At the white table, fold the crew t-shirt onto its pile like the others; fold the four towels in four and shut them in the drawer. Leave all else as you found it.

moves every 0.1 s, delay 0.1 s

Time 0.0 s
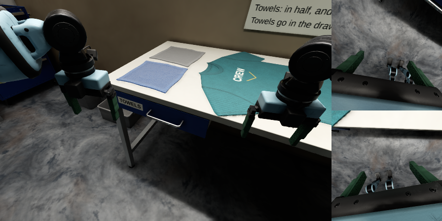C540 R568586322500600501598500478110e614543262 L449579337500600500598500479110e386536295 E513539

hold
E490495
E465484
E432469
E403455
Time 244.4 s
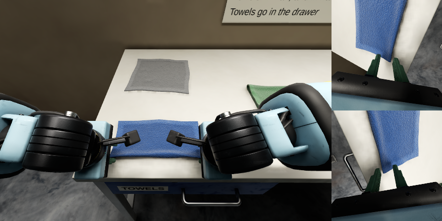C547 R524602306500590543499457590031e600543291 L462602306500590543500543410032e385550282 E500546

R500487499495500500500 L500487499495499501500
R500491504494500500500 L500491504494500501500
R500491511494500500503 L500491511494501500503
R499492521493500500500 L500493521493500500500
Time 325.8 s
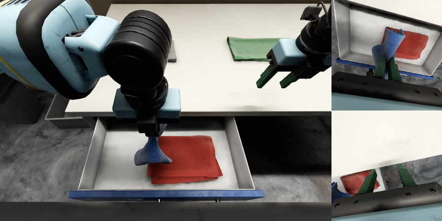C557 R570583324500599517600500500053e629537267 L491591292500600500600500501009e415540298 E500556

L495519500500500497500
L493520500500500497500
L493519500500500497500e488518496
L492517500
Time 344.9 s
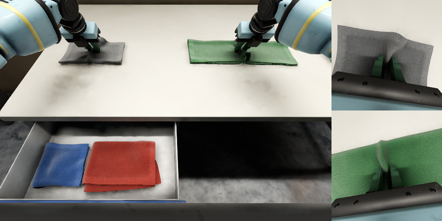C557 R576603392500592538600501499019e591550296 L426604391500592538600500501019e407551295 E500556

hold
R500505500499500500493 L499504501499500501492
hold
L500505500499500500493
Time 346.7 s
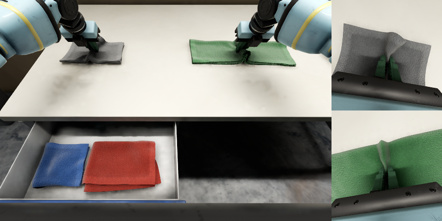C557 R575603392500592538600501499008e590550296 L426603391500593538600499501009e408551296 E500556

R500491499 L499496500
R500483499 L499491500
R500476499 L499484499
R500472499 L500479498
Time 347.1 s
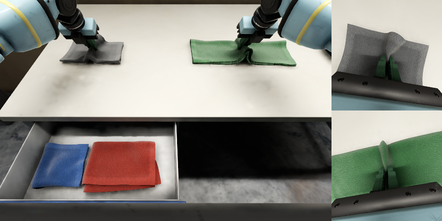C557 R575598391500593537600501499008e591548295 L426600390500593537600500501008e408550295 E500556

R500471498e502483499 L500478498e496486498
R500470498e501482500 L500477499
R501470498e501484498 L500478498
R500471498 L500479498
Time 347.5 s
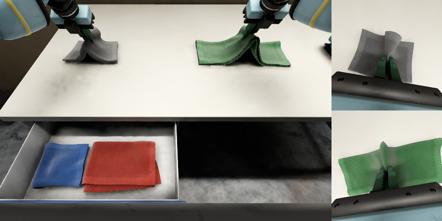C557 R575585391500593537600501499008e592541295 L425590390500593537600500501008e406544295 E500556

R500472498 L500480497
R500471497 L500480496
R500472496 L500481495
R500471494 L500481493
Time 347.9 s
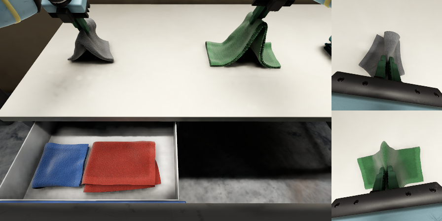C557 R576573389500593537600501499008e592535295 L425581388500593537600500501008e405540294 E500556

R499468493 L501481491
R499468492500499499500 L501482490
R498468491 L501484488
R498470489e504482494 L501487487
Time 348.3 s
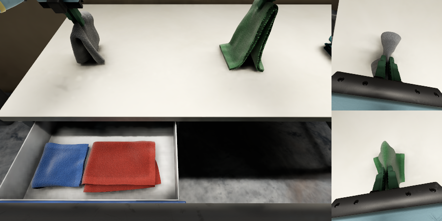C557 R575559386500593537600500500008e592529294 L426573384500593537600500501008e402537293 E500556

R499473488 L501491487
R498476487 L503495484
R498479486 L504498481e483496490
R498484485500499500500 L506499478
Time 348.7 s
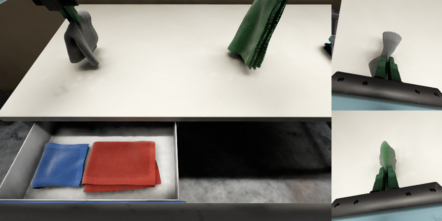C557 R574548381500593538600500500008e595523291 L427570378500593537600500501008e396535289 E500556

R498489484 L507499474
R498494481 L509499472
R496496477 L510499470
R496498471 L511499469
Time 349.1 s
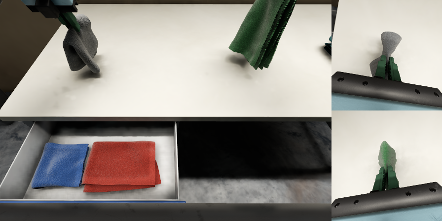C557 R573543373500593538600500501008e601521287 L430569366500593538600500501008e388534284 E500556

R495498466499500500500e523499485 L511499469
R495499463e524498482 L511499469
R495499462e522500483 L511499471
R495499464e519501484 L509500474
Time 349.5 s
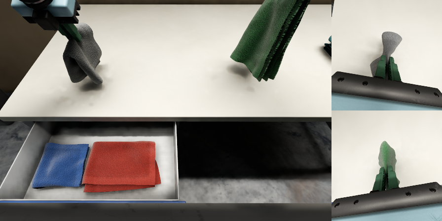C557 R571543358500593538600500501008e611521281 L435569353500593538600500501008e383535280 E500556

R495499467e516499485 L508500477
R496500474e512501489 L506500482
R497499480e508502493 L505500486
R499500490e504500496 L503500493
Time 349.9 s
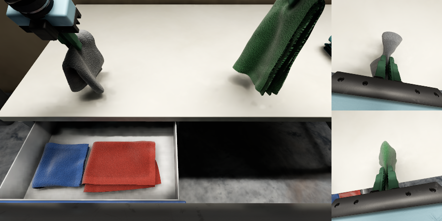C557 R569543345500593538600500501008e618521275 L438569344500593537600500501008e380535277 E500556

L501500498
hold
hold
hold
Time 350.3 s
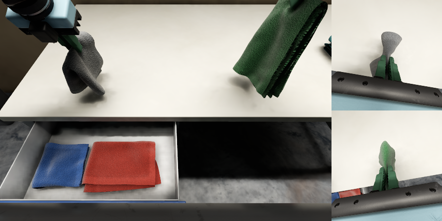C557 R569543344500593537600500501008e619521273 L439569343500593537600500501008e379535277 E500556

hold
hold
hold
hold
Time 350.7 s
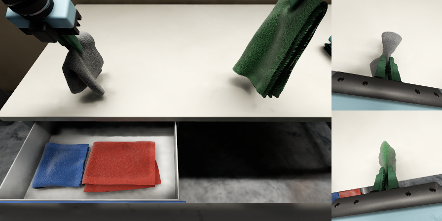C557 R569543344500593537600500501008e619521273 L439569343500593537600500501008e379535277 E500556

hold
hold
hold
hold
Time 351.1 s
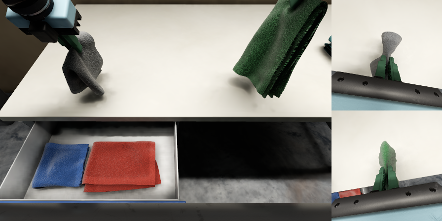C557 R569543344500593537600500501008e619521273 L439569343500593537600500501008e379535277 E500556

hold
hold
hold
hold
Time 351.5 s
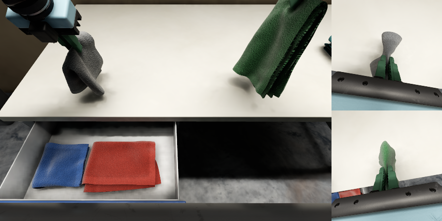C557 R569543344500593537600500501008e619521273 L439569343500593537600500501008e379535277 E500556

hold
hold
hold
hold
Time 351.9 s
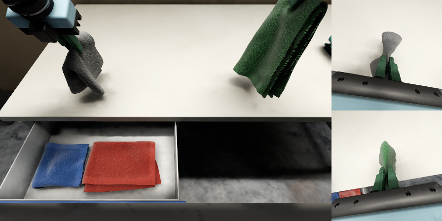C557 R569543344500593537600500501008e619521273 L439569343500593537600500501008e379535277 E500556

hold
hold
B499504500
B498510500
R498499499 B497515500
